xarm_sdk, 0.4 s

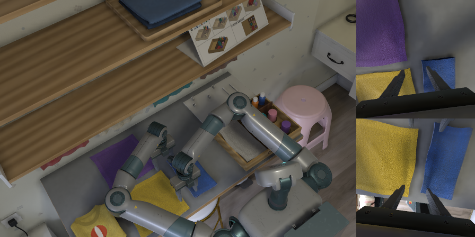R 395 185 47, 0 0 -100, 0 -100 0, 73. L 593 182 47, 0 0 -100, -1 -100 0, 74. Base. Camera -320 573 1588, 55 -30 -78, -57 -82 -8
right.set_servo_cartesian([395.0, 185.4, 47.3, -180.0, 0.1, -0.2])
right.set_gripper_position(482)
left.set_servo_cartesian([592.7, 182.2, 47.0, 179.9, 0.1, -0.3])
left.set_gripper_position(490)
base.move(0.0, 0.0, 0.0)

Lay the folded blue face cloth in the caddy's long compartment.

right.set_servo_cartesian([392.8, 154.8, 46.3, -178.4, 0.1, -0.2])
right.set_gripper_position(371)
left.set_servo_cartesian([592.6, 151.3, 46.7, 181.2, 0.1, 0.2])
left.set_gripper_position(370)
base.move(0.1, 0.1, 0.0)
